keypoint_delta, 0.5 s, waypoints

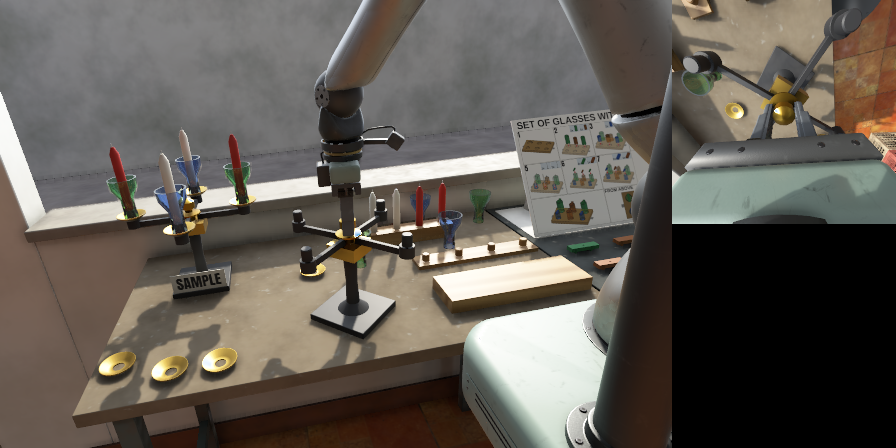R -2 301 691, 0 100 0, 3 0 -100, 29. Base. Camera 488, -3 40 92, 100 7 0

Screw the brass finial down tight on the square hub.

R500500500509500490491500511 B500500500
